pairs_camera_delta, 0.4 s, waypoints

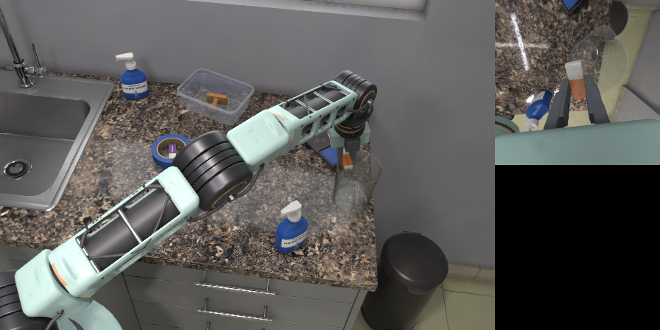R 240 -12 1211, 9 60 80, 99 -15 -1, 19. Camera 1049, 2 -67 -75

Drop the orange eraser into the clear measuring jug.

position x=+40 y=+4 z=+8 rotation rx=+1.5 ry=+2.4 rz=-0.8 grip=-8
